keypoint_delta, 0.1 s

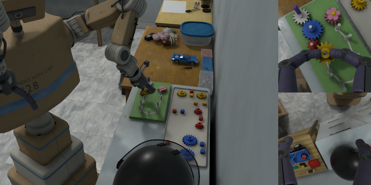R -326 499 546, 0 100 0, 56 0 83, 126, tips 0 -74 146, 0 74 147. L 31 795 1073, 34 85 41, 78 -1 -63, 12, tips 0 16 129, 0 -13 130. Base. Camera 856, 0 60 80, 100 0 0

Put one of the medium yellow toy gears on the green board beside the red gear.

R500500500500500500500500500 L497501500486501509505500493t500495497i500510495 B500500500
